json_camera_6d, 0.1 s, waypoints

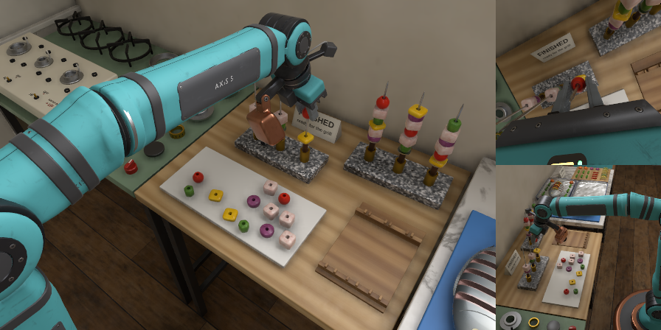R 136 -123 867, 33 45 83, 64 53 -55, 27. Camera 737, -6 -68 -73
{"arm": {"position": [0.136, -0.123, 0.867], "rotation": [0.690, -0.714, 0.118, 0.645, 0.533, -0.548], "gripper": 0.027}}

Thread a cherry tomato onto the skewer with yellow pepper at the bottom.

{"arm": {"position": [0.137, -0.099, 0.892], "rotation": [0.694, -0.710, 0.117, 0.640, 0.535, -0.551], "gripper": 0.026}}
